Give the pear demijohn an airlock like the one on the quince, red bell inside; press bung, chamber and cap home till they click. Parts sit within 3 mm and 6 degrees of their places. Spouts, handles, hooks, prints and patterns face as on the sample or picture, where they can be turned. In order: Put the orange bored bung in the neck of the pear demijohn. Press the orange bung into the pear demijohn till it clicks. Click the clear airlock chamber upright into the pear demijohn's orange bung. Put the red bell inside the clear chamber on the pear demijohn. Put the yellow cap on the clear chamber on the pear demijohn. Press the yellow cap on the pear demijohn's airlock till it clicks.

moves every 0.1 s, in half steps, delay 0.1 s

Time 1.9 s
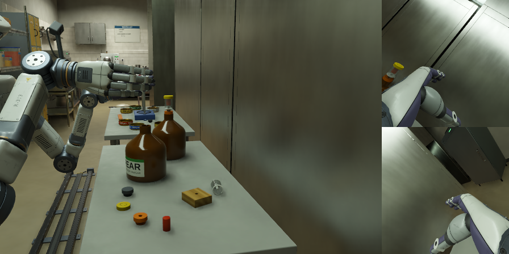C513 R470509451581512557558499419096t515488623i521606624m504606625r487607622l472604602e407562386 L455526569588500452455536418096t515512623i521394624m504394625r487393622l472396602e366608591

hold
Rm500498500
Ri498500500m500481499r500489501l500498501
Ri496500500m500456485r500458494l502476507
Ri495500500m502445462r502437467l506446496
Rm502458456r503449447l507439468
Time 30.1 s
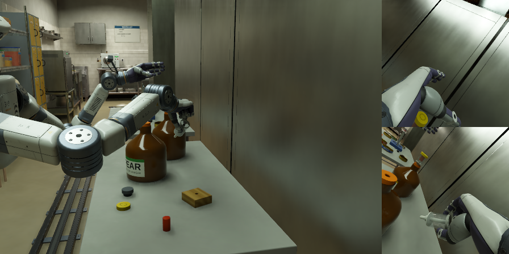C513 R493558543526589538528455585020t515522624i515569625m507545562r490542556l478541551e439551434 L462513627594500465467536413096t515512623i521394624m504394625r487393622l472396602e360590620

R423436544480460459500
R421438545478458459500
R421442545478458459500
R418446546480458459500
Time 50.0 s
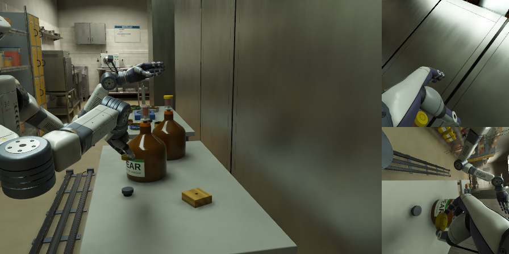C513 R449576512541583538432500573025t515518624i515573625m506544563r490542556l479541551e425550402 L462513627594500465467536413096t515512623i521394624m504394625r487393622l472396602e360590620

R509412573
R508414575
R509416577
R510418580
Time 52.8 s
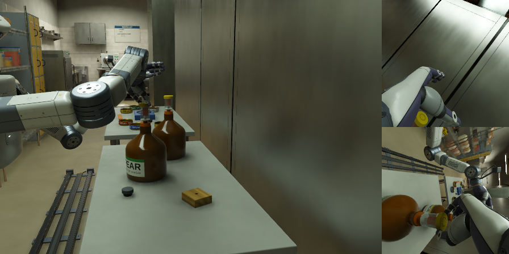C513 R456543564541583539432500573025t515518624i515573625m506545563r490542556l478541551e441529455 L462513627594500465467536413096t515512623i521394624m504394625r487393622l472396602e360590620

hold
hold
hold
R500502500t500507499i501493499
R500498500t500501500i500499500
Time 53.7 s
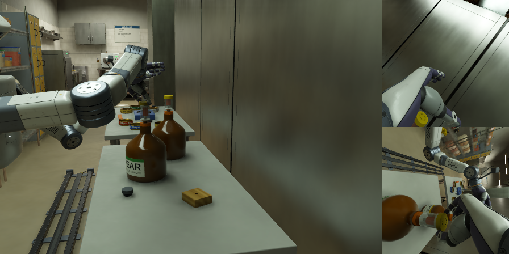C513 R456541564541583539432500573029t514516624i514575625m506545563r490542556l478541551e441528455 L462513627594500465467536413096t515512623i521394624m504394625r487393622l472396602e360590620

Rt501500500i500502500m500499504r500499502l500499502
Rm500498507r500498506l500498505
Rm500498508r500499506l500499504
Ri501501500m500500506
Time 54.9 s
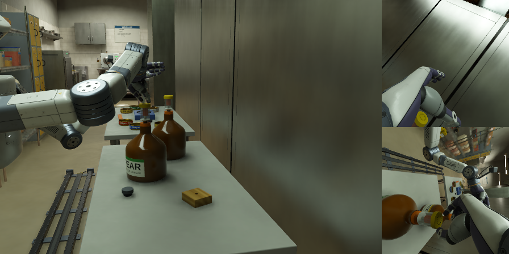C513 R457539564541583539432500573019t515523624i515570625m506544574r490540566l479539560e441527456 L462513627594500465467536413096t515512623i521394624m504394625r487393622l472396602e360590620

Rt500503500i500496500
R500502500t500503500i500496500e499496493
Rt500503500i500496500
R502502501t500503500i500496500
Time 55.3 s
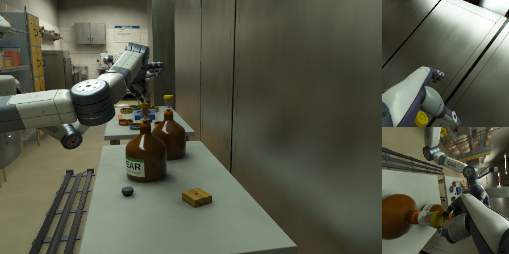C513 R457540564541583539432499573013t515526624i515565625m506544574r490540566l479539560e441527455 L462513627594500465467536413096t515512623i521394624m504394625r487393622l472396602e360590620

R503502499t499498500i500496500
Ri500496500
R503504499t500497500i501496500
R502506501i500496500
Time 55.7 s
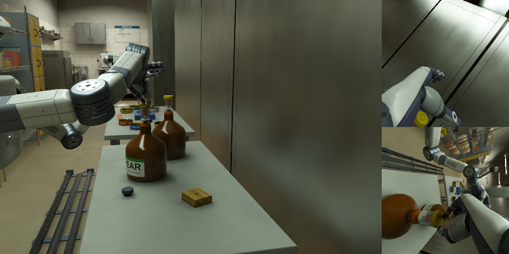C513 R457540564541583539432500573012t515525624i516560625m506544574r490540566l479539560e441527455 L462513627594500465467536413096t515512623i521394624m504394625r487393622l472396602e360590620

R502510501i500496500
R502516501i500495500
R503520499500500500500i501495500
R503524499i501494499
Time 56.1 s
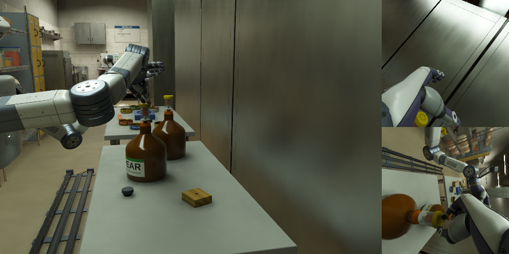C513 R457540564541582540431499573011t515524624i516557626m506544574r490540566l479539560e441528455 L462513627594500465467536413096t515512623i521394624m504394625r487393622l472396602e360590620

R504528500t500503500i501496499
R506532500t500508499i501492497m500500498r500500498l500501499
R507538499t501512498i502488496m500500497r500500497l501500497
R507542499t501511498i503487496m500500497l501500497
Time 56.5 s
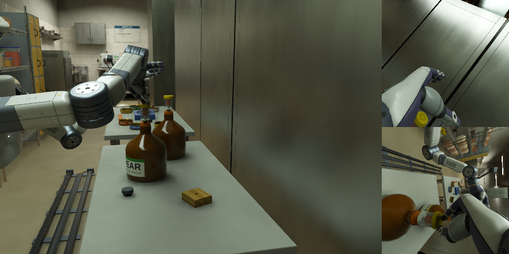C513 R457541564541581541431498573006t515528624i516555626m506544573r490540565l478539559e441529454 L461513627594500465467536413096t515512623i521394624m504394625r487393622l472396602e360590620

R509546499t501506499i502491497m500500497r500500497l501501497
R509552499t501505499m500500497r500500497l501500497
R506504502500500500500m500500497l500501498
Rm500500497r500501498
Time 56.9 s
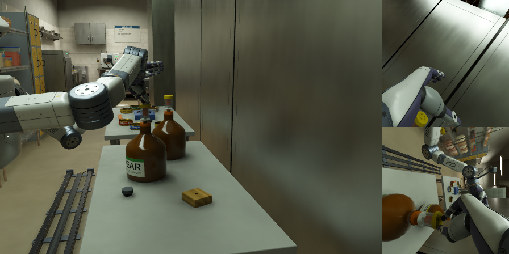C513 R457541564542580542432497573006t514529624i516555626m506544569r490540561l479539555e441529454 L461513627594500465467536413096t515512623i521394624m504394625r487393622l472396602e360590620

Rt501506499i501491497l500501499
Rt501504499i501496499r500501498
Rt501505499i501495499m500500498r500501498l500501498
Rt501506498i501494498r500501498
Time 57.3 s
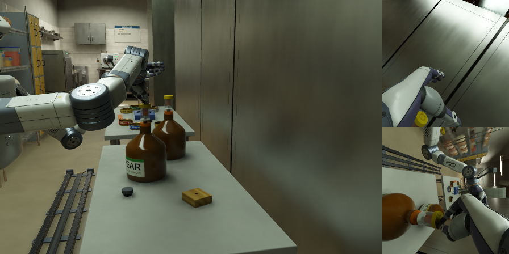C513 R457541564542580542432497573000t515534623i518547623m506544567r490541559l479540554e441530454 L462513627594500465467536413096t515512623i521394624m504394625r487393622l472396602e360590620

Rt501506499i501493498m500500497r500501498l500501498
Rt500503499i500497499m500500497r500501497l500501498
Rt500499501i500501501m500501498r500501498
R502496501t500492502i498511503m500500501r500500501l501499501
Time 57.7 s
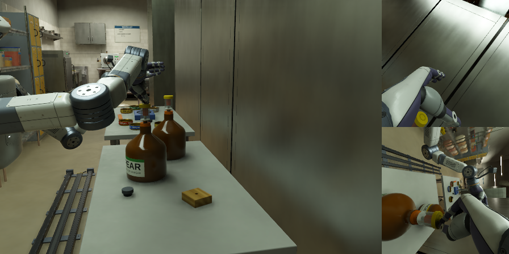C513 R457541564542580542432497573000t515534623i518545623m506544563r490542557l478542551e441530454 L462513627594500465467536413096t515512623i521394624m504394625r487393622l472396602e360590620

R501486498t500477503i497533505m500500506r500499504l501498504
R497464492t500467501i497542503m500499510r500498508l500499505
R491446481t500472499i498540499m500499509r500500505l500499504
R478438459i500527497r500500504e497464471
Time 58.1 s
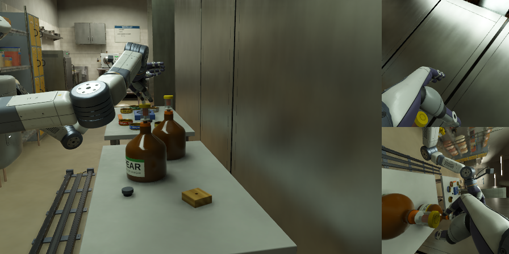C513 R457536563542581542432497573036t515508626i515576629m506544571r490541562l478540555e441528454 L462513627594500465467536413096t515512623i521394624m504394625r487393622l472396602e360590620

R468444437i500516497m500500502l500500502e496468446
R462456428i500509497r500500502l500500502e495478438
R463468431i500505498r500500502e495490439
R472482447i500504498r500499501e495494455
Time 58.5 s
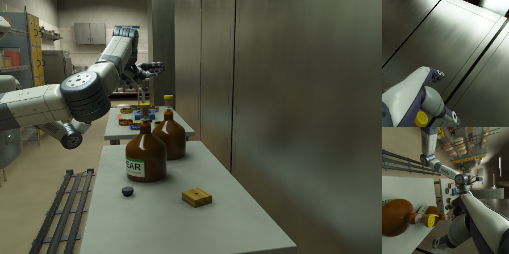C513 R450526551542580542432497573055t515498624i515592627m506543574r490541565l478540558e440522445 L462513627594500465467536413096t515512623i521394624m504394625r487393622l472396602e360590620

R480488464i500504498r500499501l501500501
R490496483i500504498
Ri500504498l500499501
R500500500i500504498l500499501
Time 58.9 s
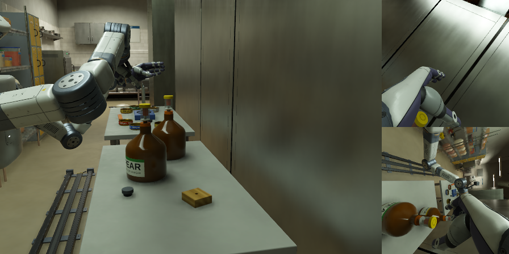C513 R447523545542580542432497573055t515498624i515592627m506543574r490540566l479540559e439522437 L462513627594500465467536413096t515512623i521394624m504394625r487393622l472396602e360590620

Ri500505498
Ri500505498
Ri500505498
Ri500504498
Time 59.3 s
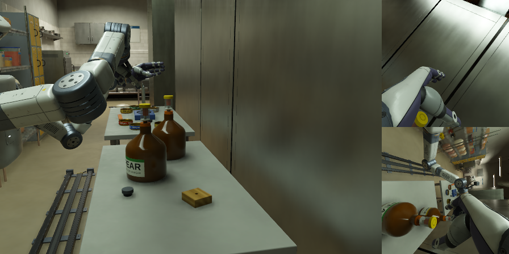C513 R447523545542581542432497573055t515498624i515592627m506543574r490540566l479539560e439522437 L462513627594500465467536413096t515512623i521394624m504394625r487393622l472396602e360590620

Ri500504498
Ri500504498
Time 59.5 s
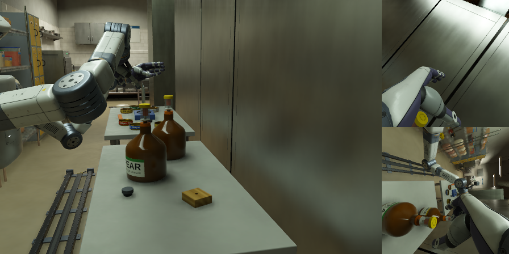C513 R447523545542581542432497573055t515498624i515592627m506543574r490540566l479539560e439522437 L462513627594500465467536413096t515512623i521394624m504394625r487393622l472396602e360590620

Ri500504498
Ri500504498
Ri500504498
Ri500504498
Ri500505498
Ri500505498
Ri500505498
Ri500504498
Ri500504498
Ri500504498
Ri500504498
Ri500504498
Ri500504498
Ri500504498
Ri500505498
Ri500505498
Ri500505498
Ri500504498
Ri500504498
Ri500504498
Ri500504498
Ri500504498
Ri500504498
Ri500504498
Ri500505498
Ri500505498
Ri500505498
Ri500504498
Ri500504498
Ri500504498
Ri500504498
Ri500504498
Ri500504498
Ri500504498
Ri500505498
Ri500505498
Ri500505498
Ri500504498
Ri500504498
Ri500504498
Ri500504498
Ri500504498
Ri500504498
Ri500504498
Ri500505498
Ri500505498
Ri500505498
Ri500504498
Ri500504498
Ri500504498
Ri500504498
Ri500504498
Ri499504498
Ri499504498
Ri500505498
Ri500505498
Ri500505498
Ri500504498
Ri500504498
Ri500504498
Ri500504498
Ri500504498
Ri500504498
Ri500504498
Ri500505498
Ri500505498
Ri500505498
Ri500504498
Ri500504498
Ri500504498
Ri500504498
Ri500504498
Ri500504498
Ri500504498
Ri500504498
Ri500505498
Ri500505498
Ri500505498
Ri500504498
Ri500504498
Ri500504498
Ri500504498
Ri500504498
Ri500504498
Ri500504498
Ri500505498
Ri500505498
Ri500505498
Ri500504498
Ri500504498
Ri500504498
Ri500504498
Ri500504498
Ri500504498
Ri500504498
Ri500505498
Ri500505498
Ri500505498
Ri500504498
Ri500504498
Ri500504498
Ri500504498
Ri500504498
Ri500504498
Ri500504498
Ri500505498
Ri500505498
Ri500505498
Ri500504498
Ri500504498
Ri500504498
Ri500504498
Ri500504498
Ri500504498
Ri500504498
Ri500505498
Ri500505498
Ri500505498
Ri500504498
Ri500504498
Ri500504498
Ri500504498
Ri500504498
Ri500504498
Ri500504498
Ri500505498
Ri500505498
Ri500505498
Ri500504498
Ri500504498
Ri500504498
Ri500504498
Ri500504498
Ri500504498
Ri500504498
Ri499505498
Ri499505498
Ri500505498
Ri500504498
Ri500504498
Ri500504498
Ri500504498
Ri500504498
Ri500504498
Ri500504498
done
